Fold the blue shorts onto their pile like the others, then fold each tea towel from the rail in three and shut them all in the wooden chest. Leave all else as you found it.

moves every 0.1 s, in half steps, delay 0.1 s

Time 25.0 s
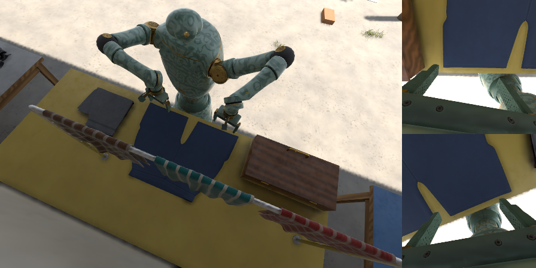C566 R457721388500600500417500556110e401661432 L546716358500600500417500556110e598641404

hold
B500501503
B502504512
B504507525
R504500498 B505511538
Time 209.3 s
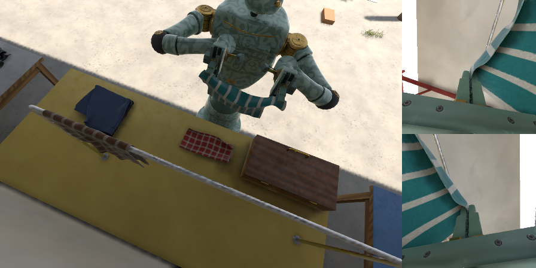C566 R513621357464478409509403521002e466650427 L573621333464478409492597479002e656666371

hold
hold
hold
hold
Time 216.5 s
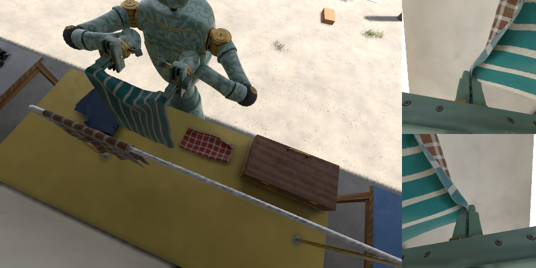C566 R420621357465478409508403521002e373650427 L480621333464478409492597479002e563666371

hold
hold
hold
hold
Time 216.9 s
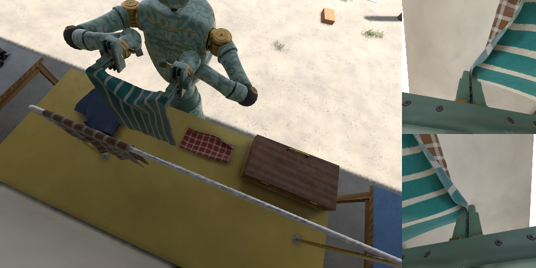C566 R420621357464478409508403521002e373650427 L480621333464478409492597479002e564666371

hold
hold
hold
hold
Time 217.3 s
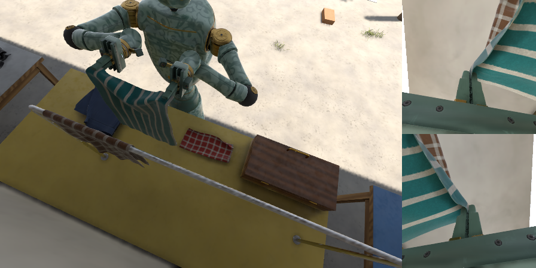C566 R420621357465478409508403521002e373650427 L481621333464478409492597479002e564666371

hold
hold
R498500501 L498500501
R492504497502500499500 L492504497502500499500
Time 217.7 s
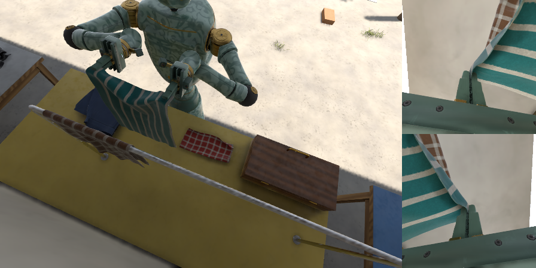C566 R420621357465477409508403521002e373650427 L481621333464478409492597479002e564666371

R486508493504500498500 L486510493504500498500
R475516487507500497500 L476518486507500497500
R466524482511500495500 L468524482509500496500
R459530477513500494500 L461530476513500494500
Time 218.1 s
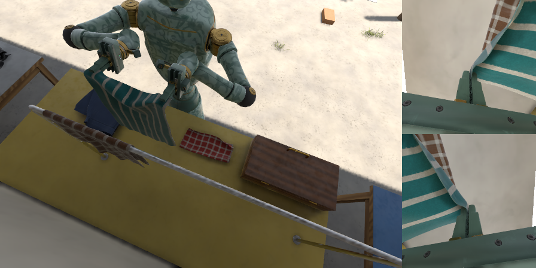C566 R417623355464480409507402518002e371650429 L478623331464480409493598482002e561666370

R456534474513500494500 L457536473515500494500
R456538474515500495500 L459540472515500495500
R457542473515500495500e482504519 L461544471515500495500
R460542474515500494500e484500518 L464544472515502494500
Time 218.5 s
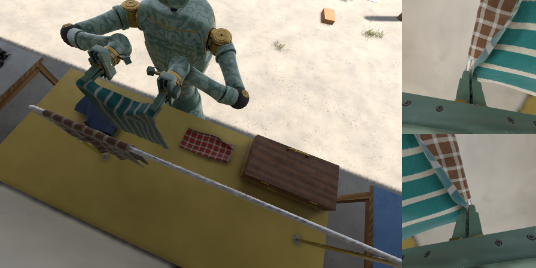C566 R408630350464491407503400509002e366652433 L469630325464491407497600492002e553668368

R464544474516500493500 L464546474516502493500
R466546473519500494500 L469548474519500494500
R469550474519500494500 L469550474519500494500
R472546475516500493500 L474546476516500493500
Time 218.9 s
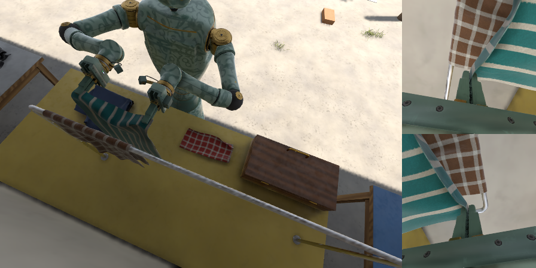C566 R400640344463504407499400497002e364653436 L462640319463504407501600504002e547670367

R476540480515500494500 L480540480515500494500e484498498
R485530485511500495500 L487530486511500495500
R490522491509500496500 L491520491507500497500
L496512495
